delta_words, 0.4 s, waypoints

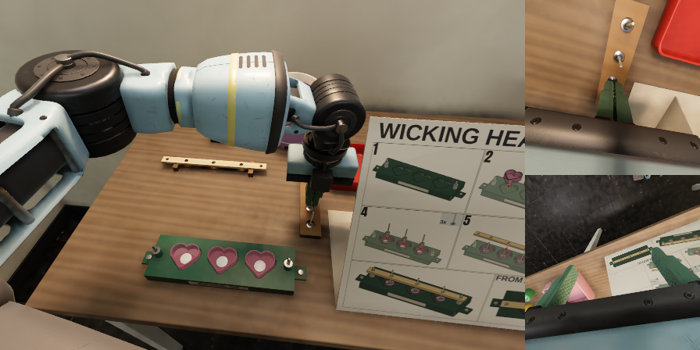R 437 142 -30, 0 100 0, -96 0 27, 110. L 98 408 305, 0 100 1, 100 0 -10, 2. Base. Head 16 48. Camera 451, 0 74 67, 100 0 0

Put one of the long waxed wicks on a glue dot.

R right 0 tipaway 0 L left 2 up 12 tipaway 0 close 2 B501500500
